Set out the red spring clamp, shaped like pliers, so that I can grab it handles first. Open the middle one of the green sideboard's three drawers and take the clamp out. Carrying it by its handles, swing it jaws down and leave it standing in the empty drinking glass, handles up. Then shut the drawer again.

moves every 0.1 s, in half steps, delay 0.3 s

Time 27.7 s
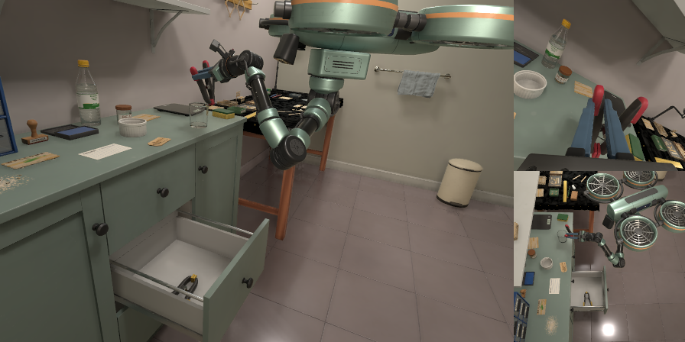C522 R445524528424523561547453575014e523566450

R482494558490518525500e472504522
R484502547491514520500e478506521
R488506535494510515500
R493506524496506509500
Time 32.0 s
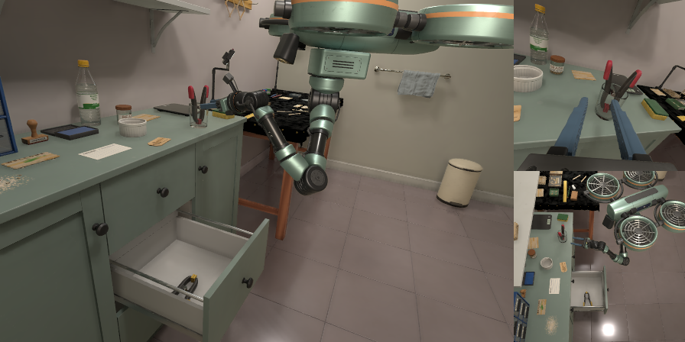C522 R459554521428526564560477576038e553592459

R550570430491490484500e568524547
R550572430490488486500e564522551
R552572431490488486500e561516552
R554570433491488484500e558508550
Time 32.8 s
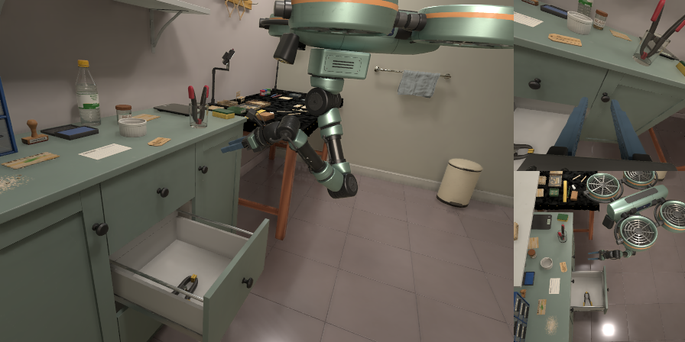C522 R482584489425548546541478589037e584602481

R558572438492486487500
R556572439492486487500
R555574441492486487500
R556576444492486487500
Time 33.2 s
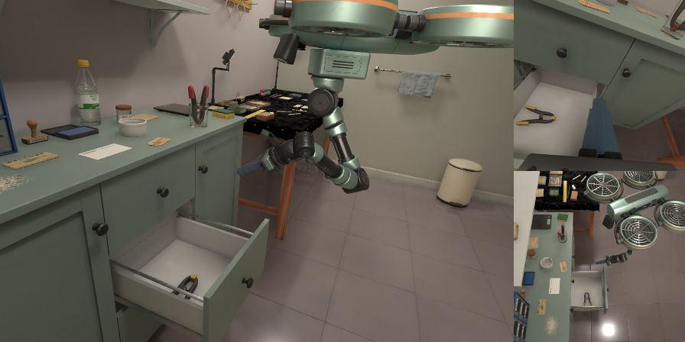C522 R494600475426558535529480594000e597599490

R555580445491486489500e527488535
R552582449491486489500e519492535
R548584451491484489500e514492532
R546588451489482488500e511494530
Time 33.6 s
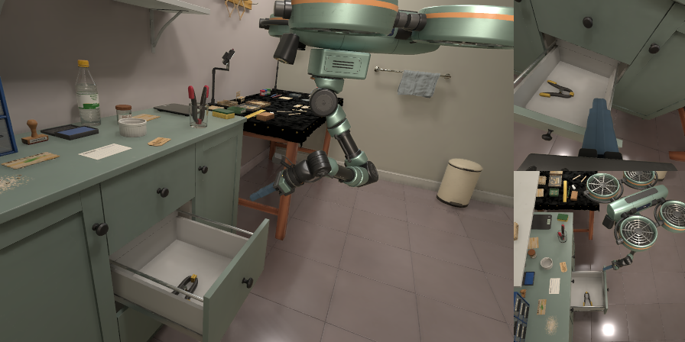C522 R507618462428566523517484597000e605595498

R538592456488482489500e505500528
R528596463490482490500e499504526
R515594474490482490500e491508523
R501582484491482492500
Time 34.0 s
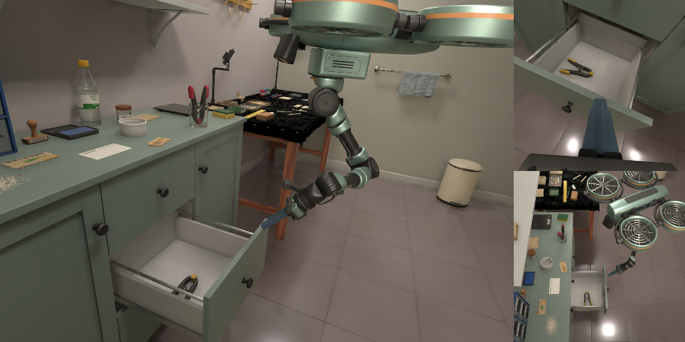C522 R517637451432573509503491600000e607594505

R491564492493484493500
R488544496495490494500
R490526500497494498500
R494510501498498499500
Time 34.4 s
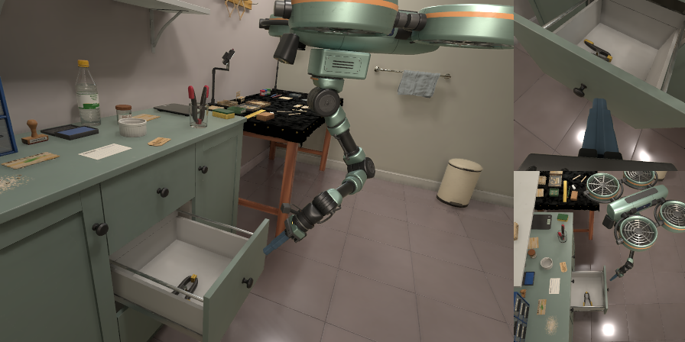C522 R517657447437577494489498599000e605597509

hold
hold
R485498507
R471496514
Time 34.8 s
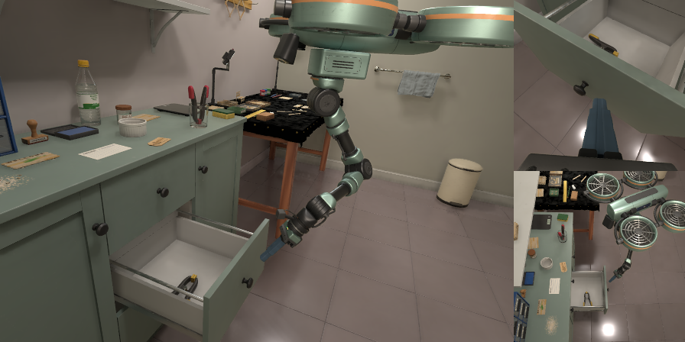C522 R516659447437578492488500599000e604597509

R463496516499502502500
R456496518
R441498525501502503500
R408498539503506507500
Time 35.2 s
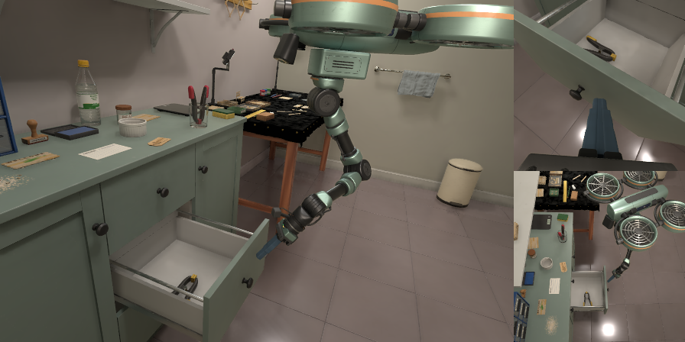C522 R511659449437577493489500599000e602599509

R377498551503508509500
R374498552503508509500
R380498551503508509500
R380498551502508511500
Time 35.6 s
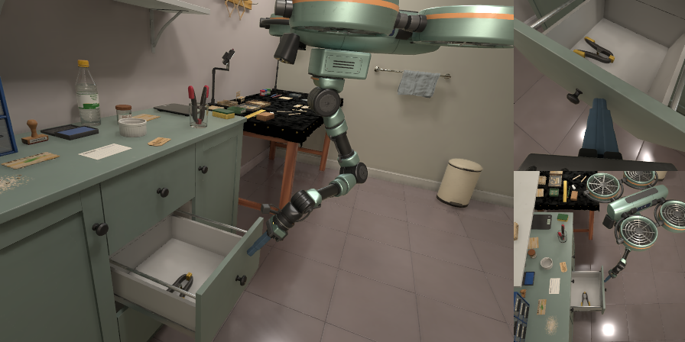C522 R500659454438578493489501599000e596602508

R379498552
R380496551500506510500
R382496552502508511500
R382496552502508511500
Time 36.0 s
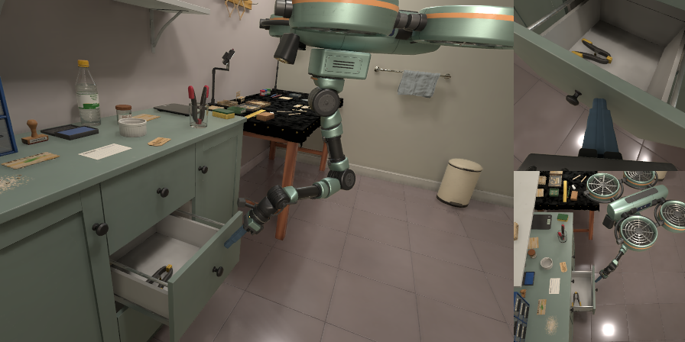C522 R480659462436577495493500600000e584607506

R382496552500508510500
R384496551500508510500
R397496548
R407496543503506509500
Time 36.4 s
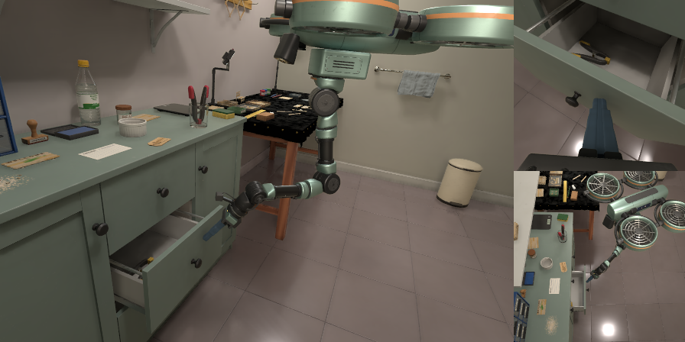C522 R461659470435576497497501600000e570611505

R425496535
R438496530502504508500
R446496529
R447496527502504508500
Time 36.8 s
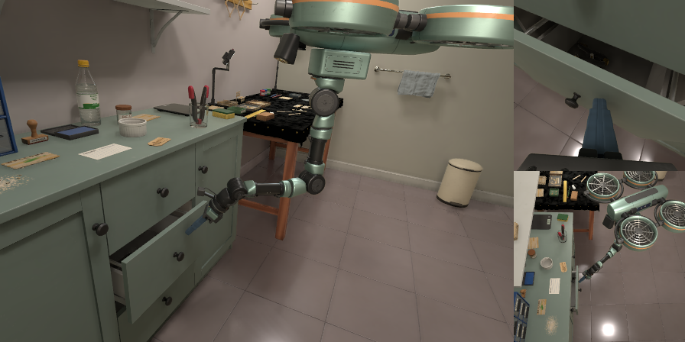C522 R446659476433575499499500600000e558612506

R447496527
R449494528
R449494528
R450494526
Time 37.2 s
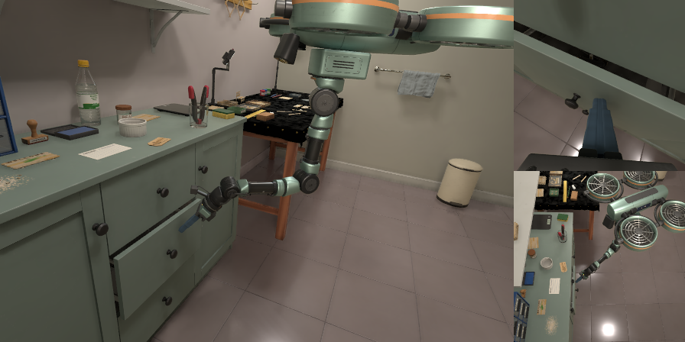C522 R441659479433574500500500600000e553612507

R460494523
hold
hold
R474494516
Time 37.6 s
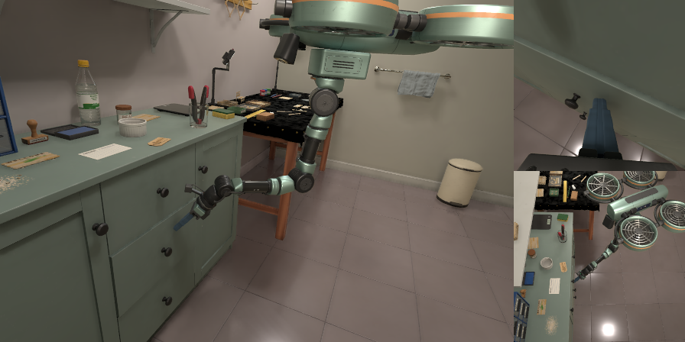C522 R436659481433574500500500600000e549611507

R473496518
R473496518
hold
hold
R473496518
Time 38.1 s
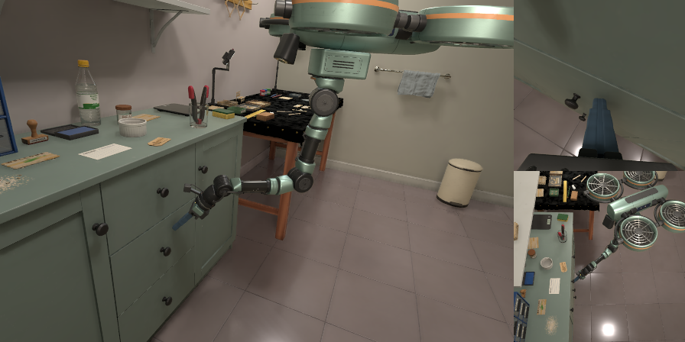C522 R435659481433574500500500600000e549611507

R470496518
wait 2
R489496512
R509494504
R545490492
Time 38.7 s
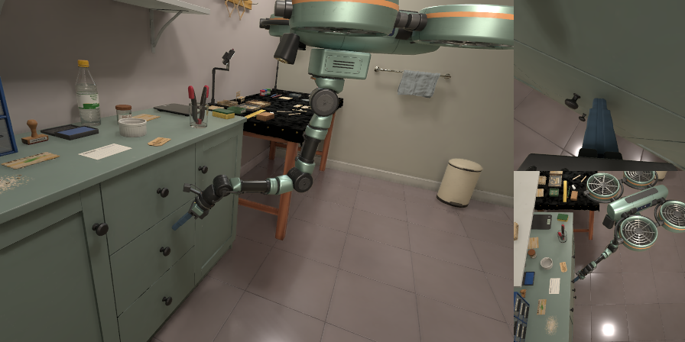C522 R435659481433574500500500600000e549611507

R577488473502500501540
R577482473500500500540
R564480481500500500540
R548484487500500500540
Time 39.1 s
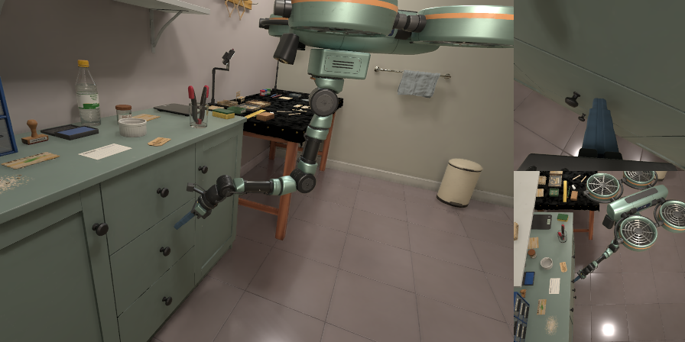C522 R442657480431572501501500600000e558612506

R533488491500500500540e524498507
R515494496500500500532
R503500499
hold
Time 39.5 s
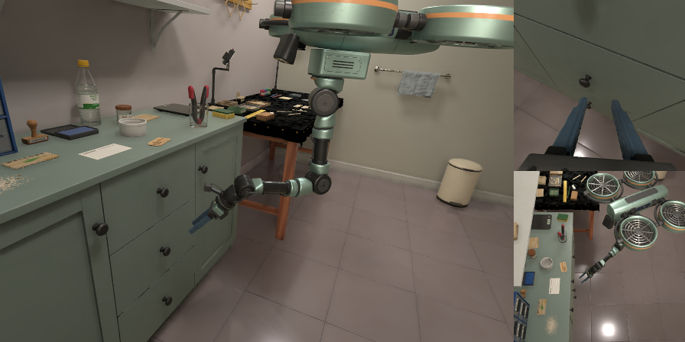C522 R454653475431572500501500600055e568611506

hold
hold
hold
hold
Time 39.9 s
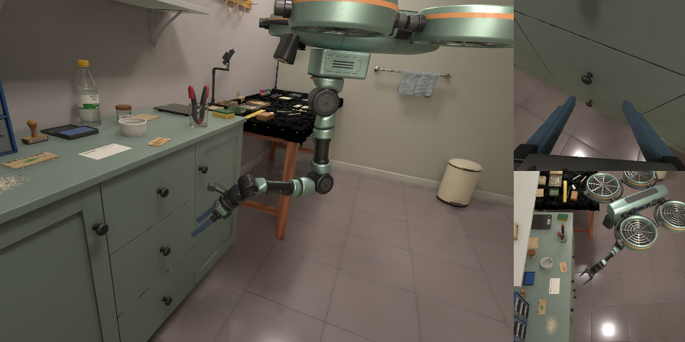C522 R456653475431572500501500600080e568611507

hold
hold
hold
hold
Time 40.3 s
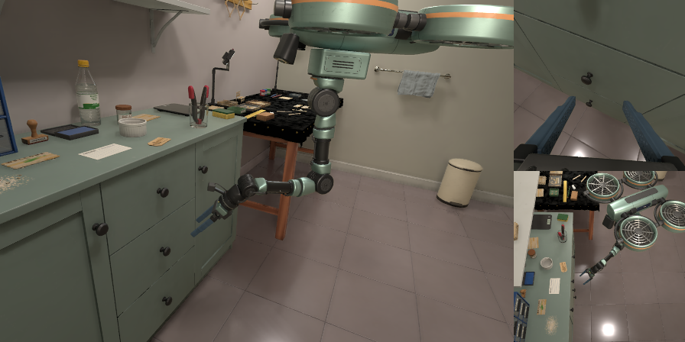C522 R456653475431572500501500600080e568611507

hold
hold
hold
hold
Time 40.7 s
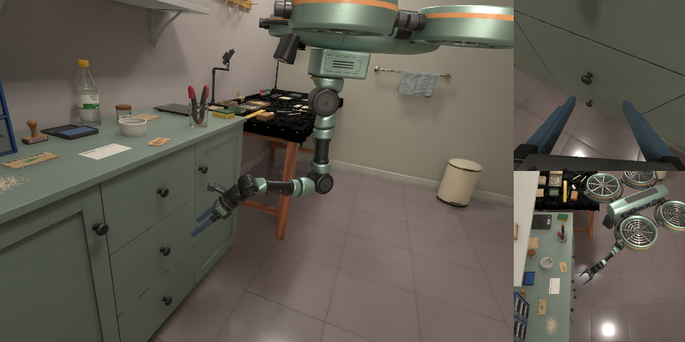C522 R456653475431572500501500600080e568611507

done
